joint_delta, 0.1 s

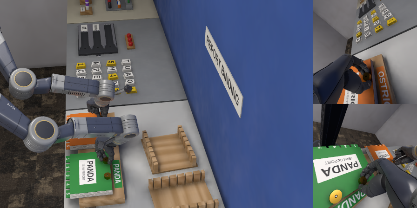R joints 13 57 -68 31 89 -89 -117, 510 -104 932, -1 0 -100, -62 78 0, 20, tips 15 29 125, 24 64 126, 6 64 126, -10 40 66, -22 39 59. L joints -46 55 78 46 -92 -87 113, 507 157 931, 0 0 -100, 32 -95 0, 21, tips 15 -29 124, 24 -64 126, 6 -65 126, -10 -40 66, -21 -39 59. Torso joints 767. Base. Camera 520 -1451 2135, 11 81 -58, 99 -14 0

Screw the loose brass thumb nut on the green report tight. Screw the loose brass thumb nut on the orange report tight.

R585462480618494573651484t500502499i499498499m500498499r500500501l500500500 L425469516594513574358483t502488496i499506498m499507497r500500498l500500498 B500500500
